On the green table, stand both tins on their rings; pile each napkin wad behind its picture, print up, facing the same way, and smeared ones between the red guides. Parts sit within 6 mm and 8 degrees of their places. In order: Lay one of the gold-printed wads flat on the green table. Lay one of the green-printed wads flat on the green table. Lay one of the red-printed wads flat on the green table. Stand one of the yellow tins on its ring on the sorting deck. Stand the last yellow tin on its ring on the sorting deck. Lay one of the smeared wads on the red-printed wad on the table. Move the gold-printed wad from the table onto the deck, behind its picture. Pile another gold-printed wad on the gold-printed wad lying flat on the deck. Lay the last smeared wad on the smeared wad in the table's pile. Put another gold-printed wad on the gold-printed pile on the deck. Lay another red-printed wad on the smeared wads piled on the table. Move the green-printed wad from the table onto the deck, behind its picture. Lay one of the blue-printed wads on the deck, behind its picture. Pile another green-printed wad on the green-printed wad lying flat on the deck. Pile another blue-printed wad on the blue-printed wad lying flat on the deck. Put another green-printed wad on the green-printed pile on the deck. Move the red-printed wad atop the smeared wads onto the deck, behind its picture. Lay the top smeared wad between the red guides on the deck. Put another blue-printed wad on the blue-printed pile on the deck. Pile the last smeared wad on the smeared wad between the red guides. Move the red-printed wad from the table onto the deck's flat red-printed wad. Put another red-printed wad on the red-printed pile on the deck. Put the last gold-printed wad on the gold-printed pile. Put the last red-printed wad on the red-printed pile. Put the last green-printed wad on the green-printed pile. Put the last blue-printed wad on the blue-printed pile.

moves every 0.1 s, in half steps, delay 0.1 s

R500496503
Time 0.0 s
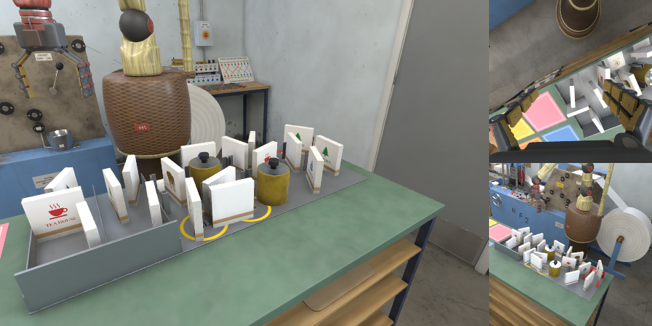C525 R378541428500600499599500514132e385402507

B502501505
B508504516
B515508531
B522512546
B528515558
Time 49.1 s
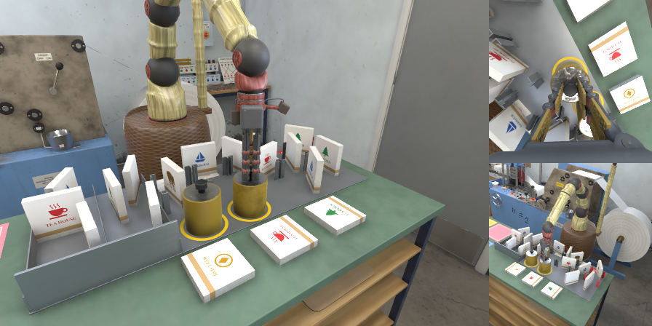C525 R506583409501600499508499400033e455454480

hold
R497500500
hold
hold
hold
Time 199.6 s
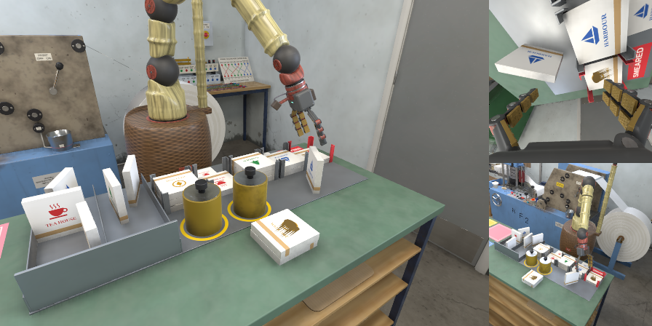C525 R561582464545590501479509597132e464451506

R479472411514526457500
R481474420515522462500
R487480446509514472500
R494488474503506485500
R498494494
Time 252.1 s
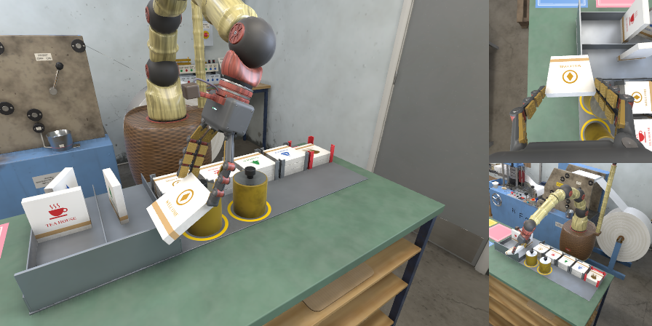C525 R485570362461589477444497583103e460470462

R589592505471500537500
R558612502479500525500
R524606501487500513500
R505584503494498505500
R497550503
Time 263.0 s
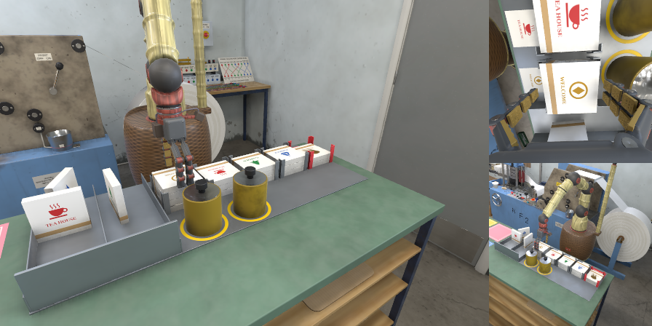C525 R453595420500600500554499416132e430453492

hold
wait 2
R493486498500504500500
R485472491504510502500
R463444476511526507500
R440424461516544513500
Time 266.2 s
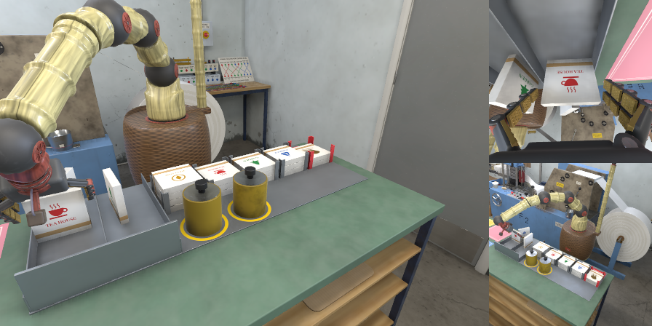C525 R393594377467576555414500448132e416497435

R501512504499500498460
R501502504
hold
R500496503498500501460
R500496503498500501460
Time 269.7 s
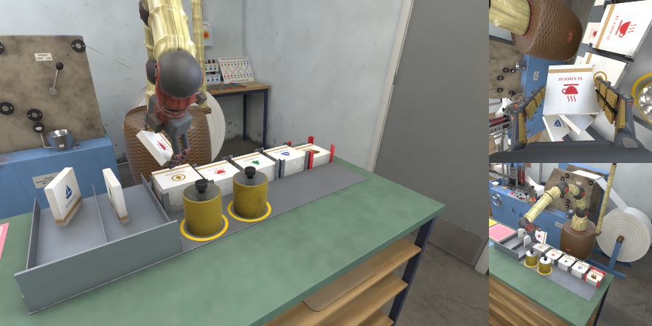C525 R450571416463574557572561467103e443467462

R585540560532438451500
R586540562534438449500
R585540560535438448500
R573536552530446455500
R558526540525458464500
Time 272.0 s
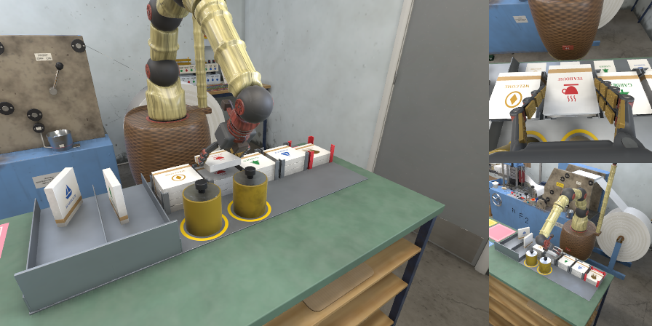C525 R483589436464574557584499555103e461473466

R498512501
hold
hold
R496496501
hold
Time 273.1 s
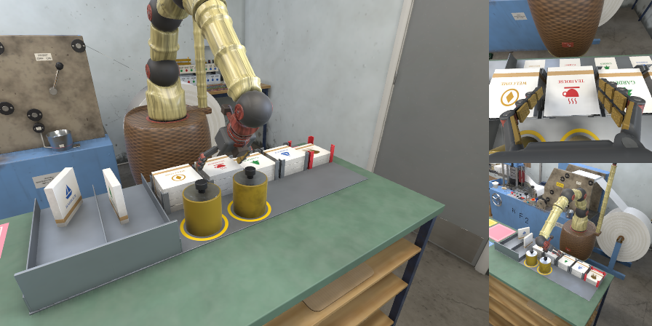C525 R483591436465575557584498555118e461474466

R461442483503484475500
R439466469506474459500
R416484457506464444500
R406492450503456433500
R403494450499454432500
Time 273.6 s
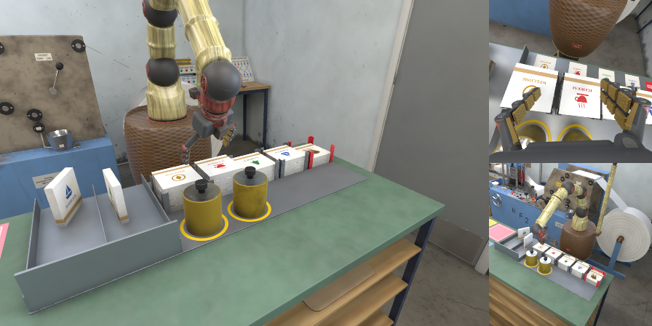C525 R471580430478582554567473569128e448463470

R403494450496452434500
R406494450490452436500
R407496452485452437500
R407494452481452438500
R407494452479452440500
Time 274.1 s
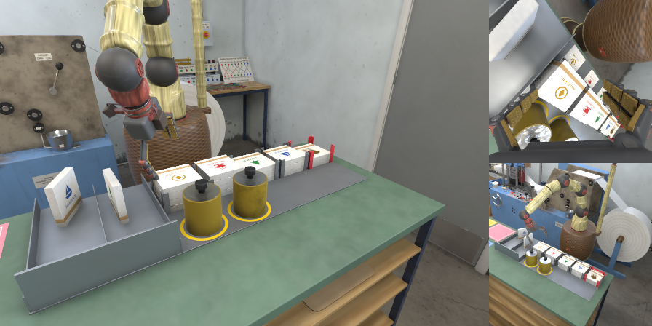C525 R445579415510588546505453588132e425458469

R404492452475450440500
R406494450469452443500
R419494460470460450500
R439494472476470460500
R466494484484480477500
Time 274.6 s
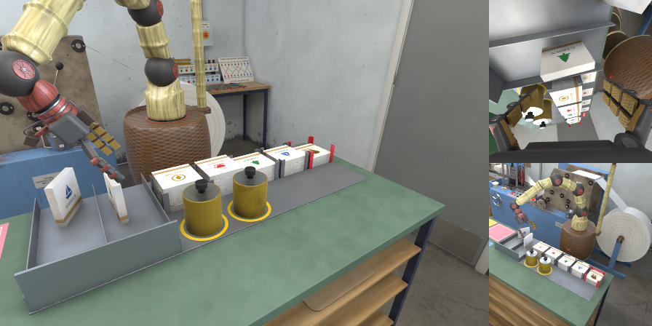C525 R419578402540584536448488585132e405463464

R487496493492490491500
R497496500496498498500
hold
hold
Re500518497
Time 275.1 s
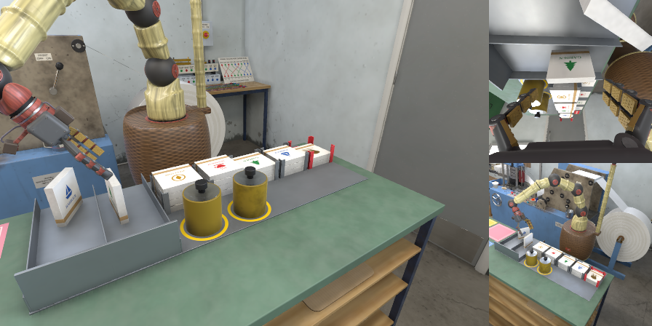C525 R414578399547582533440502580132e401465463

hold
hold
hold
hold
R504496505
R505496506
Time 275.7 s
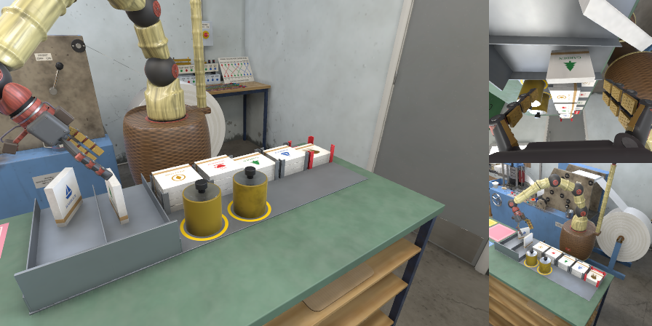C525 R414578399546582533440501580132e401466463

hold
hold
hold
R501500504500498500500
R501506504501498502500
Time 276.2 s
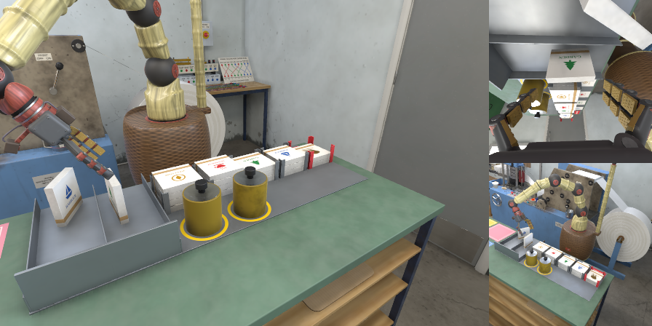C525 R414578399546582534440501580132e401466463

R501518504
R501534502
R501552502
R501564504
R501558504
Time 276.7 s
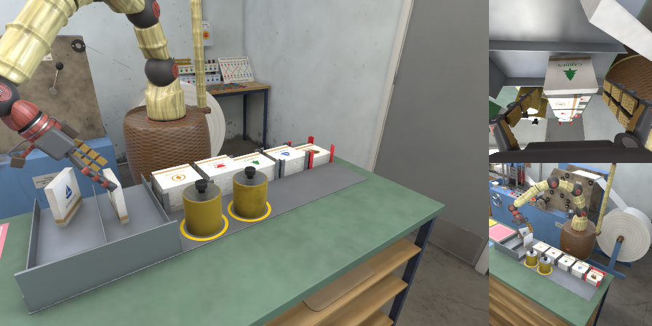C525 R415588399546582535439500579132e401470460

R500542503500500500460
R500522503498500501460
R501510504498500501460
hold
R500498503500500500460
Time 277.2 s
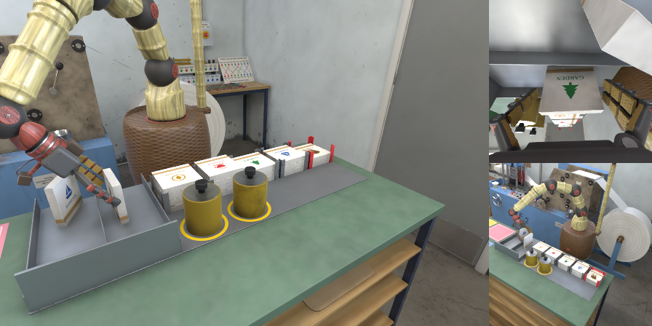C525 R415597399545582535439500579128e400475456

R500496503500500500460
R500496503500500500460
R501496502499500498490
R503498503499500498490
R501498504500500500490
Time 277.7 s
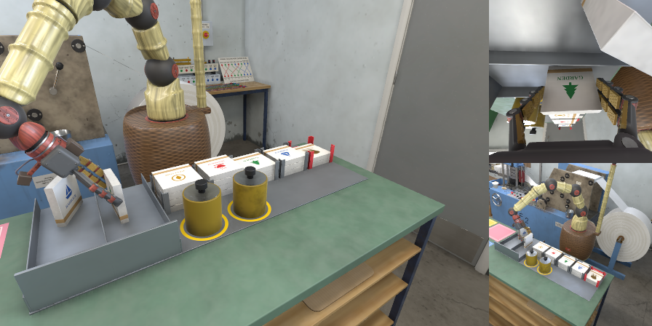C525 R415597399546582535439501579107e400475456

R501500504500500500490
R501500504500500500490
R501500504500500500490
R504496505500502503500
R510488510502504506500
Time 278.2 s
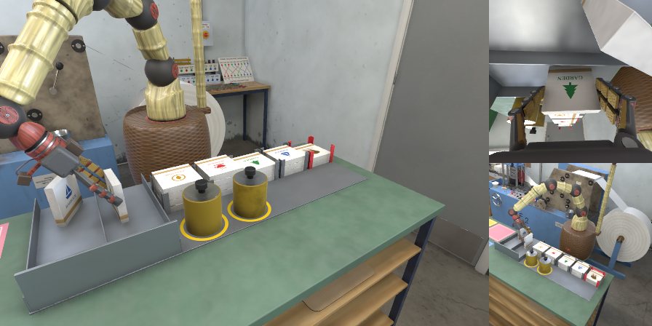C525 R414597399546582535439501579106e400475456

R531464519509510514490
R558430533516518526490
R586392549523526538490
R607364565527536550500
R616368570528540554500
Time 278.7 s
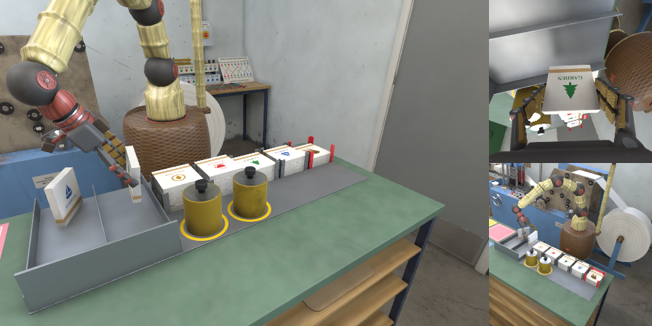C525 R429580407533586539456477587103e410463465

R617400568527540555500
R614438565524540555500e575484526
R614468565520540556500e575500514
R615484566517540556500e577508502
R615490569514540558500e579516493
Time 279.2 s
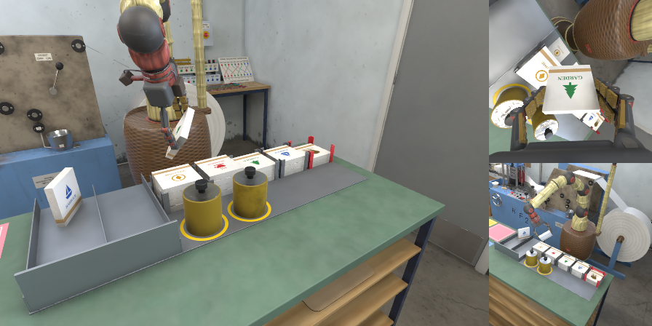C525 R461561425503587550512450586103e430451480

R615502569509540559500e587528486
R615518569505538560500
R618546569504538562500
R619582571500538564500
R610598566499534560500
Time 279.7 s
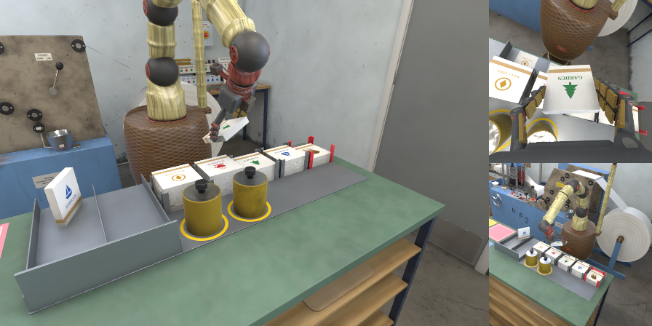C525 R492568444474577558566470569103e454458478

R593592558498528551500
R565566542496520537500
R533536525495512519500
R512512511498506507500
hold
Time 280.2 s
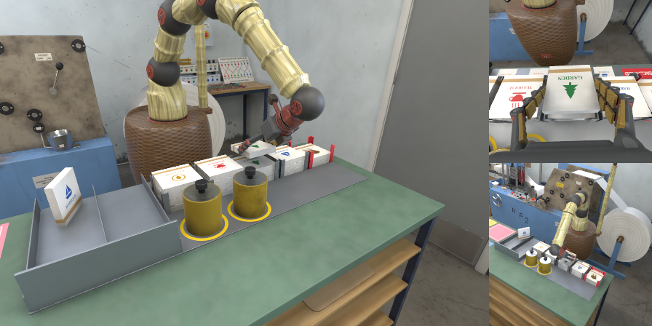C525 R512586455459566563583499555103e478479472

hold
R500498500
hold
hold
hold
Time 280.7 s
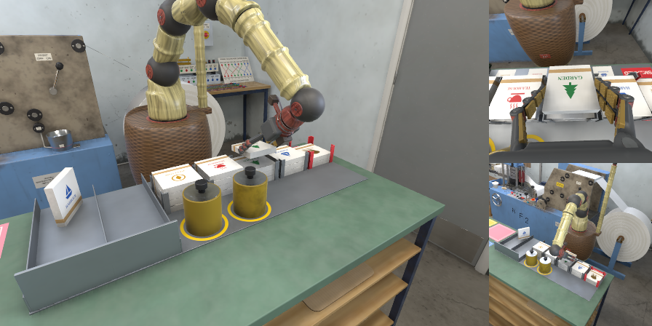C525 R512587455459566563584499555103e479480472

R494496499
R493496498
hold
hold
hold
R499502498499502498500
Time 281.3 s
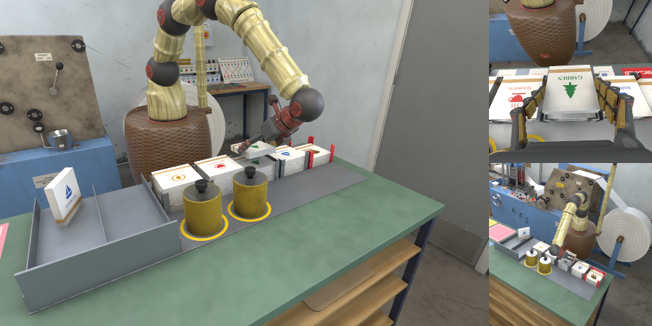C525 R511586455459566563584499555103e478480472

R499508496
R497520497
R497530500500500500515
R496526501
R497514500
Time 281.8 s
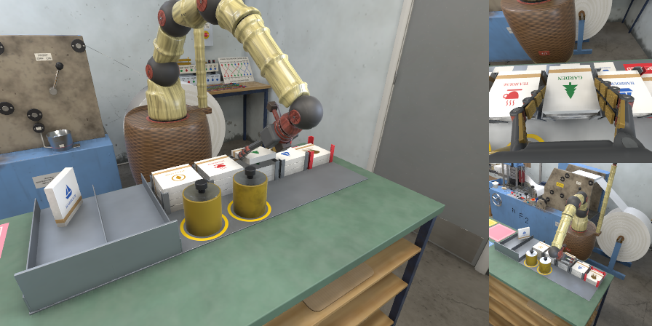C525 R512592454460566563584499554103e479483470

hold
R497498503
hold
hold
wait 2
R496488501
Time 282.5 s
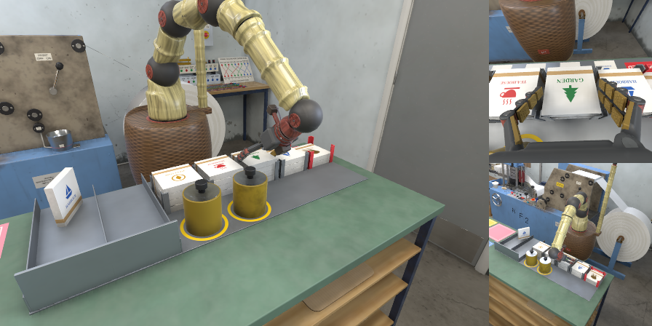C525 R512593454460566563584499554118e480484470

R496476501
R487450497497502503500
R477432493492506506514
R450440479481512515500
R420464467472518525500
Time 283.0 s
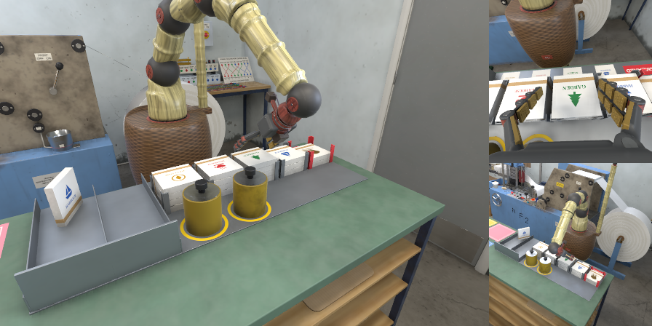C525 R508583453460568561586505551118e476477472

R395480456462526533500
R380486450455530537500
R376486449454530535500
R377488450452530533500
R380488450451530532500
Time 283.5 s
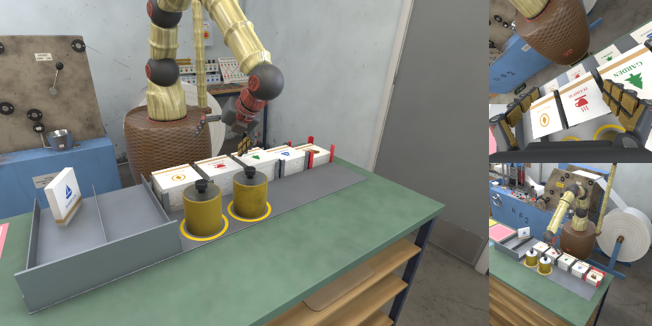C525 R479579440452575546588545518132e462465475

R380488450450532530500
R379488449449532529500
R379488449449532526500
R377488450448532524500
R379488449446532523500
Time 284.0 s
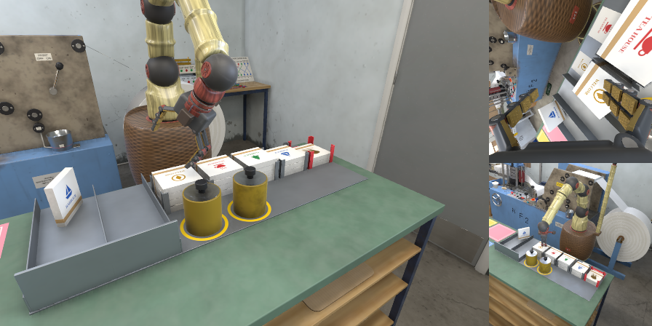C525 R450576428445578529573562470132e447457479

R380488450447530520500
R380488450445530518500
R380488450444532517500
R380488450443532515500
R378488447442532514500
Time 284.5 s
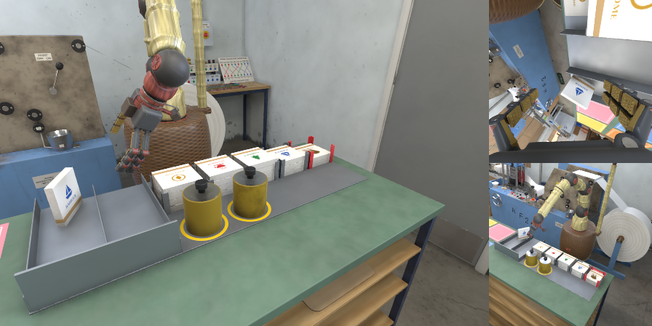C525 R414574413437577508542542419132e434453483

R379490449442530511500
R395502456448526509500
R417516467458520506500
R450522479473510504500
R477518490485504504500
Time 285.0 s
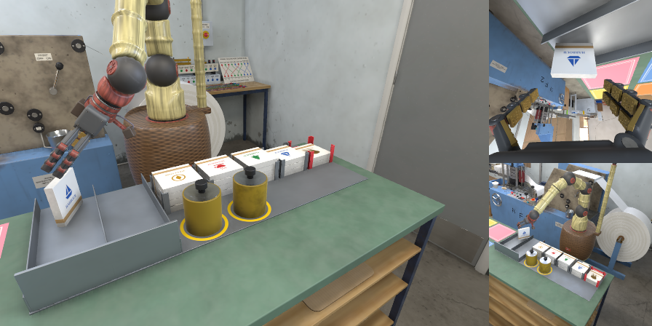C525 R387575401432572491516503401132e424455484

R494510499
hold
hold
hold
Re499510506
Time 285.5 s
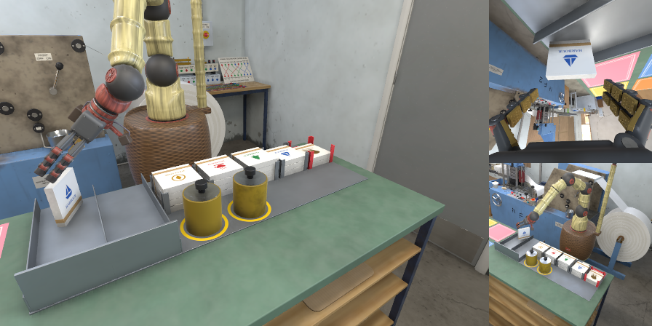C525 R385577400430571489515500401132e423457483

hold
hold
R502500499
R503508497500498500500
R503526500
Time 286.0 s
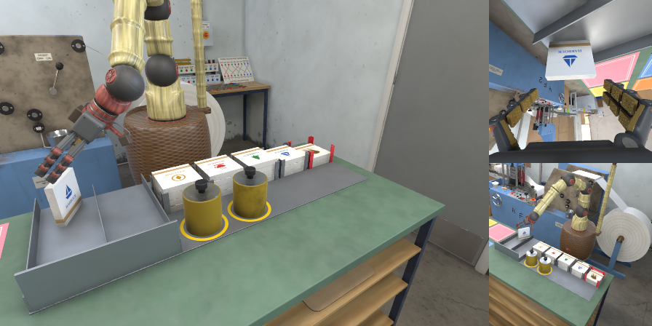C525 R385578400430571489515500401132e423457484

R501546502
R500564503
R500572503
R500566503
R500554503499498498460
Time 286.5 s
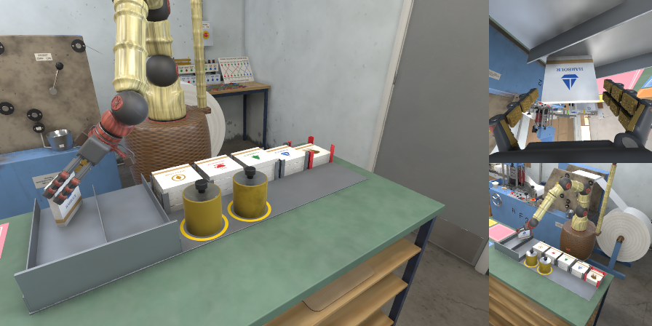C525 R385594399430571489516500401132e424465476

R501532504497500500460
R501514504497500500460
R503502503
hold
R500496503500500500460
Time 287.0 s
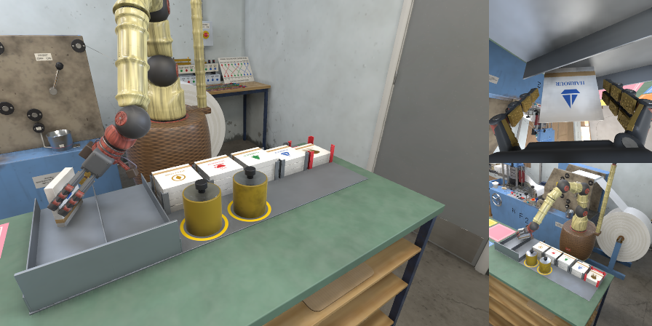C525 R386601399430571488516499401130e425470473

R498496501500500500460
R500496503500500500460
R501498502500500500490
R501498502500500500490
R500498503500500500490
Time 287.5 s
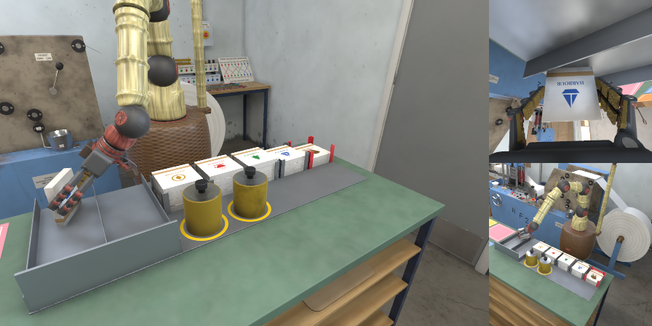C525 R386600399430571488516499401106e425470473

R500498503500500500490
R500498503500500500490
R500498503502500499490
hold
R500498503500500500490
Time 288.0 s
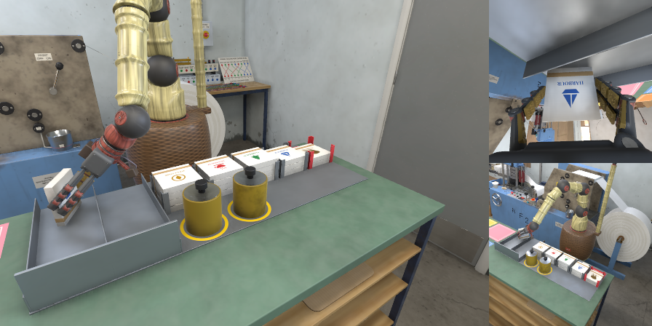C525 R386600399431571488516499401105e425470473

R500500503500500500490
R500500503500500500490
hold
hold
hold
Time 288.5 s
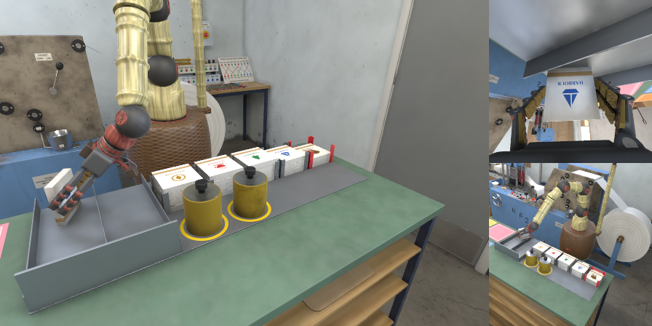C525 R386600399430571488516499401103e425470473

R498492504
R498480504
R503446503
R508410507503498500500
R525378515510494500500
R548366528520490499500
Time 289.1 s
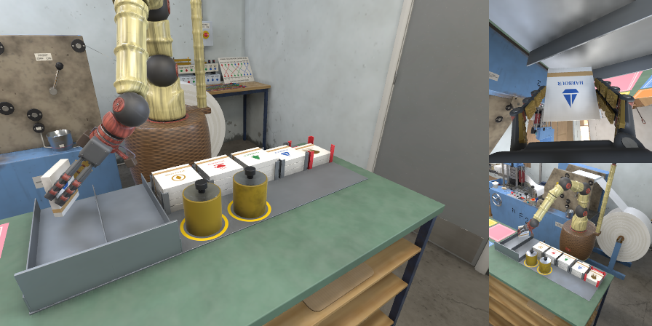C525 R386590400431571488517500401103e424464479

R585392544533484496500
R615434559545478495500
R626470563549472494500
R624492561549472491500
R621502564548472489500
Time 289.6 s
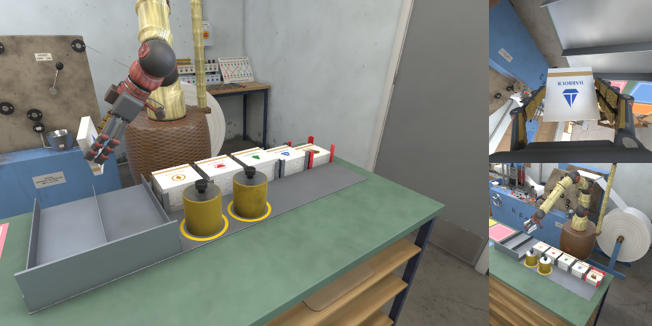C525 R410567412435576497536527411103e430450492

R621506564547472488500
R623506565546472486500
R623506565544470485500
R621506564545470482500
R621506564545470482500
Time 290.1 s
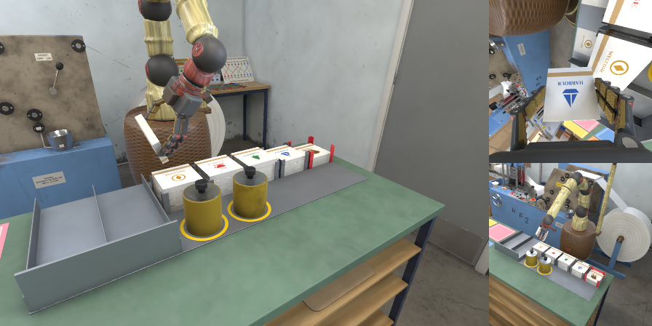C525 R443569428441580512562554443103e441449492

R621506564543470480500
R621506564542470479500
R620504562541470477500
R620506562541470477500
R621506564541470474500
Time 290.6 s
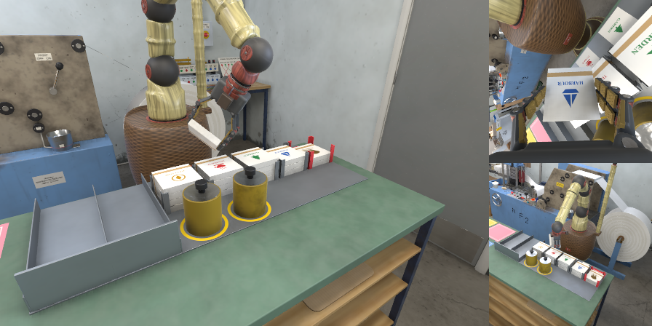C525 R477571445449582526582555487103e455453491

R621506564541470474500
R620504562538470474500
R620506562539470471500
R624512564537470470500
R621524564536470468500
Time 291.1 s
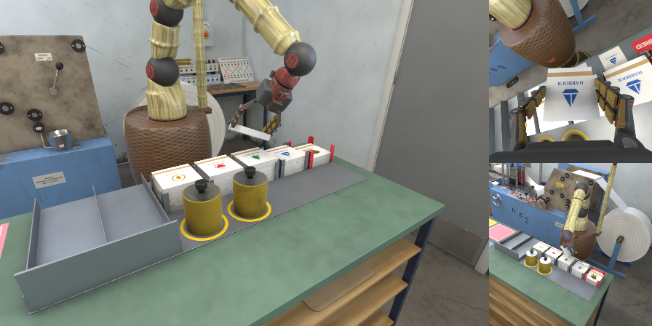C525 R510573462457580542590533530103e471460489

R609548558532474469500
R587566548527480473500
R555554530517488483500
R527530517510494490500
R508510507
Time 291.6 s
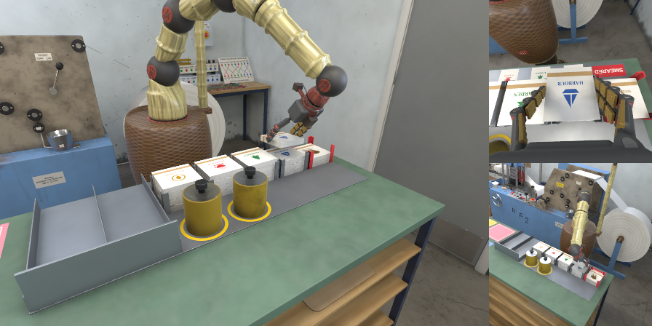C525 R536585475464576553584502554103e487475487

Re503518497
hold
hold
hold
hold
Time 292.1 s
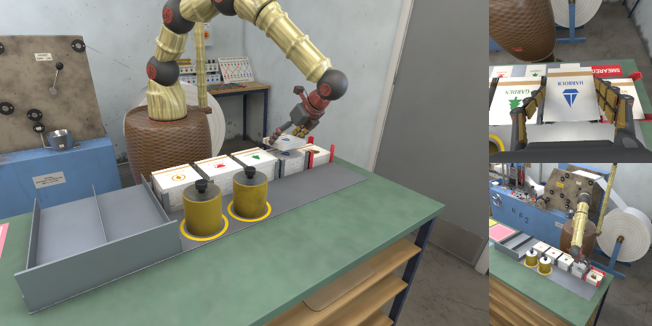C525 R538587476465577554584499555103e487476487

hold
R496498501
hold
hold
R498496501
hold
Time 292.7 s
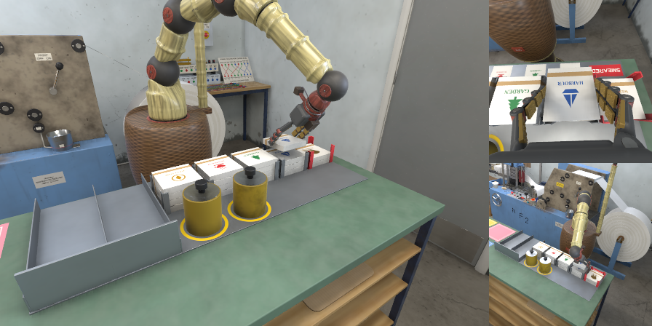C525 R538587476465577554584499555103e488476487

R497498500
R498502494499502498500
R498512494
R497524497
R497526503500500500515
